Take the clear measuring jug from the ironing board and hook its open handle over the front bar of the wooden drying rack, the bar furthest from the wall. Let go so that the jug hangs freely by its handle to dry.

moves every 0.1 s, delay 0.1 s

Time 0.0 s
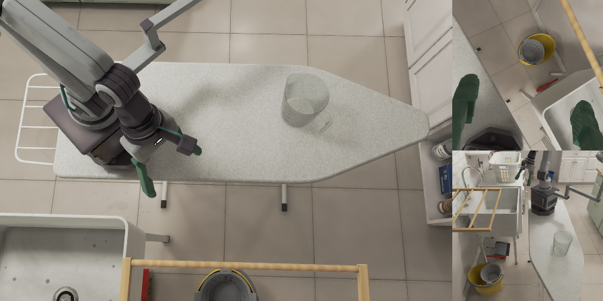C575 R473673281522591464430489430100

hold
R504503501
R511506502501500499500
R522512506502500499500
R534518510503501498500
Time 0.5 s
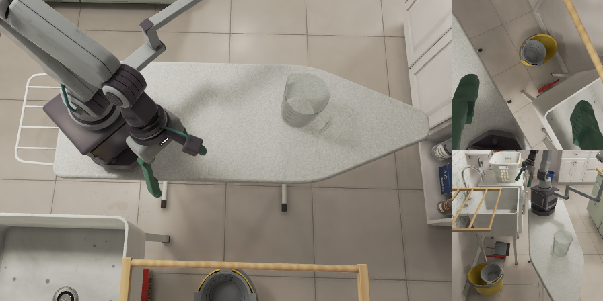C575 R476675282522591465429490430100

R542522514504501497500
R545522519504500497486
R545521523504500497500
R544521526504501496475
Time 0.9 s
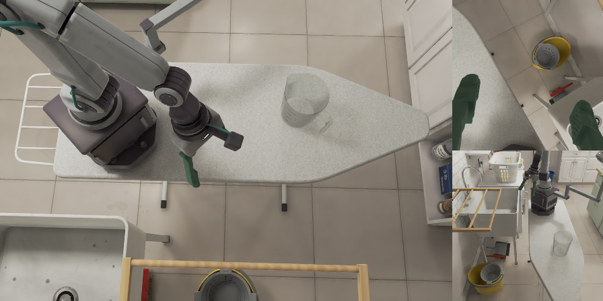C575 R494684288524592469428495430093

R542520529504501496500
R540520532504500497487
R538521534504500497500
R536522535504500497496
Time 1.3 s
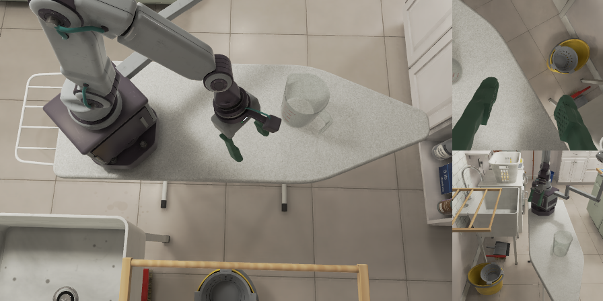C575 R514695303528592474427503431062

R533523537504500497500
R531524539504501497500
R528525540504501497500
R526527541504500498500
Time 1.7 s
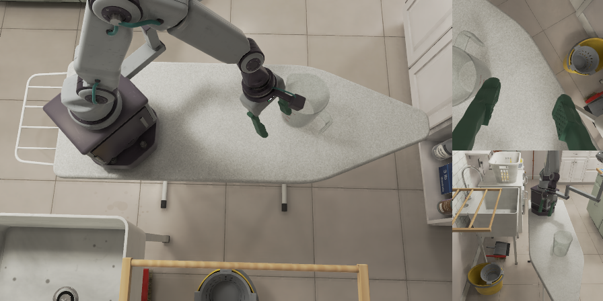C575 R527704317530593477427508432060

R523527540503500498500
R519526537503500498500
R514521529503500498500
R508514519
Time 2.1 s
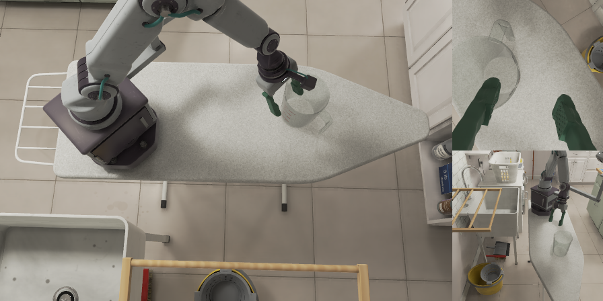C575 R536716335533593481427512433060

R504507510501500499500
hold
hold
R500500500
hold
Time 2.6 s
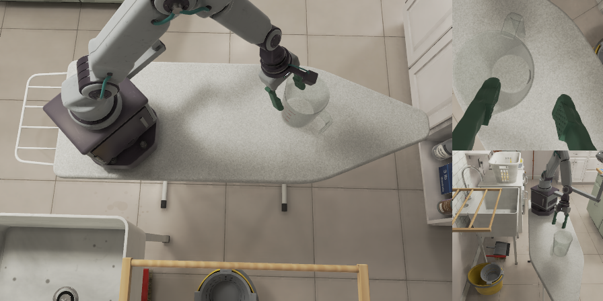C575 R538718337533593482427513433060

R500501500
R502505498
R503511497
R505519496
R506526496
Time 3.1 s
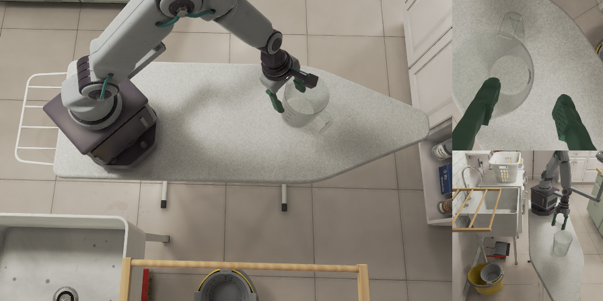C575 R539723336533593482427513433060

R506529496500501500500
R506528496
R505524497
R503519498
